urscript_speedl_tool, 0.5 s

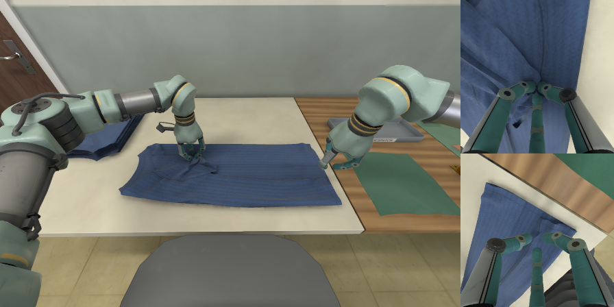R 291 385 346, 0 98 18, 0 18 -98, 22, tips 0 -19 147, 16 10 146, -16 9 147. L -137 463 454, 0 100 0, -42 0 91, 4, tips 0 8 148, 9 -6 148, -10 -6 148. Base. Head 0 45. Camera 1285, 0 71 71, 100 0 0

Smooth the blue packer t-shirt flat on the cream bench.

speedl(in_tool([0.000, 0.000, 0.000, 0.00, 0.00, 0.00]), a=5) # right
rq_move(217) # right
set_thumb([0.000, 0.000, 0.000]) # right
set_index([0.000, 0.000, 0.000]) # right
set_middle([0.000, 0.000, 0.000]) # right
speedl(in_tool([0.010, 0.000, -0.025, 0.00, 0.00, 0.00]), a=5) # left
rq_move(191) # left
set_thumb([0.000, -0.014, -0.011]) # left
set_index([-0.017, 0.009, -0.019]) # left
set_middle([0.016, 0.011, -0.019]) # left
set_base([0.000, 0.000, 0.000])
set_head([0.00, 0.00])
